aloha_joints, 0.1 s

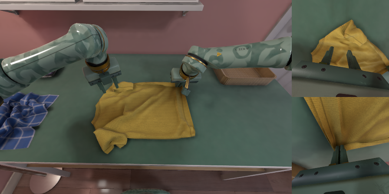R joints 111 33 -117 99 -127 67 -125, 591 -157 34, 38 3 -92, -2 100 3, 3. L joints 86 35 -71 107 116 -125 -42, 515 145 95, 15 0 -99, 45 -89 7, 43. Torso joints 248. Base. Head 0 52. Camera 181 0 455, 62 0 -78, 0 -100 0
[1.497, 0.608, -1.233, 1.872, 2.024, -2.178, -0.727, 0.39, 1.932, 0.577, -2.037, 1.733, -2.213, 1.175, -2.184, 0.02, 0.248, 0.000, 0.000, 0.000, -0.001, 0.901]

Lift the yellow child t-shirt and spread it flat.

[1.459, 0.584, -1.204, 1.820, 1.977, -2.188, -0.900, 0.39, 1.932, 0.577, -2.038, 1.733, -2.213, 1.176, -2.183, 0.01, 0.248, 0.000, 0.000, 0.000, -0.001, 0.901]
